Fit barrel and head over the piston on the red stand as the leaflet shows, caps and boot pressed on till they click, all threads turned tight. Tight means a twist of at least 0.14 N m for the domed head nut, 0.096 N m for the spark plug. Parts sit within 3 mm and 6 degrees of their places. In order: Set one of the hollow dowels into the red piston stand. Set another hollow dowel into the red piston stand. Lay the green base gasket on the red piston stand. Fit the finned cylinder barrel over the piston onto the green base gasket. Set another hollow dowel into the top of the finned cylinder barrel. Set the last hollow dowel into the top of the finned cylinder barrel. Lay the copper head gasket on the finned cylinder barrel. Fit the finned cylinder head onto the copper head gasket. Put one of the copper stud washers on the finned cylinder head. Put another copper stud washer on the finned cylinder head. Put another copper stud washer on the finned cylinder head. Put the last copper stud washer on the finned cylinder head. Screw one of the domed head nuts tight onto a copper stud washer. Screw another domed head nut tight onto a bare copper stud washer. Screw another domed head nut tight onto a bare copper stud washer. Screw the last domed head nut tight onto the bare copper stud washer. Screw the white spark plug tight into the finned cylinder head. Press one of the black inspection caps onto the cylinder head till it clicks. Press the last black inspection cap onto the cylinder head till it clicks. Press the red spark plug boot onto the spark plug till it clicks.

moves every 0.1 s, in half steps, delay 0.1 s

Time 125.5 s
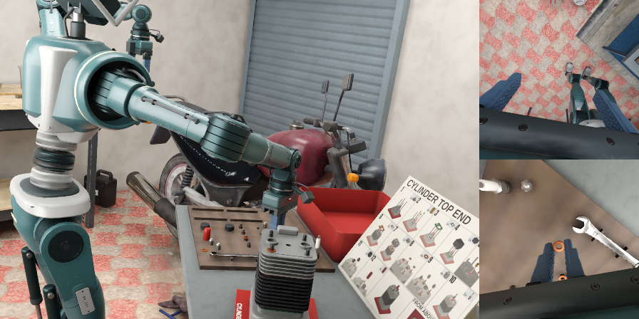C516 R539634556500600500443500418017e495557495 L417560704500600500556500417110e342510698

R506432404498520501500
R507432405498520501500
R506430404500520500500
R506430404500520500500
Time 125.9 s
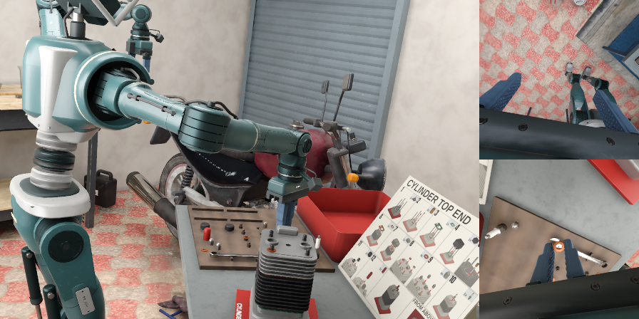C516 R540618535500600500431500427017e484551483 L417560704499600500556500417110e342510698

R506434404500520500500
R507434402500520500500
R507442398498520501500
R507454395498522501500e471498481
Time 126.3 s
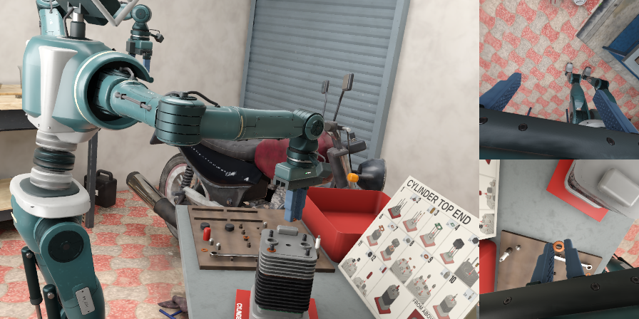C516 R542603513500600500421501439017e474548476 L417560704500600500556500417110e342510698

R507474395500522500500e475502483
R507494405500520500500e482502489
R506508431498514501500
R503516463497506500500
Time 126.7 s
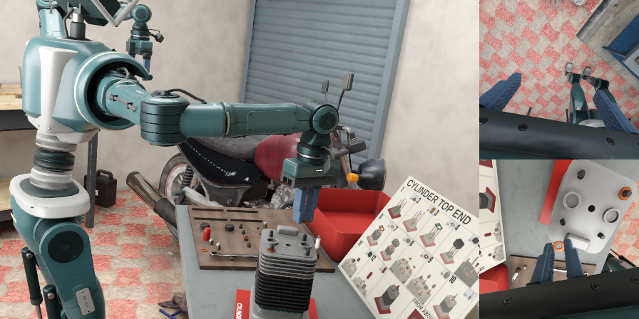C516 R543599491500600501412500452017e470548473 L417560704500600500556500417110e342511698

R501512484499502498500
hold
hold
hold
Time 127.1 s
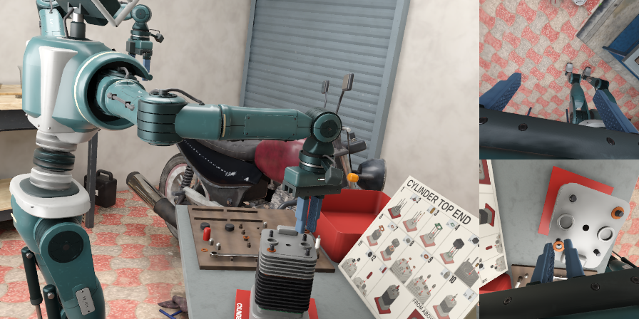C516 R544601488500600500411500453017e469548473 L417560704500600500556500417110e342511698

R500504500
R500510500
R500512500
R500512500
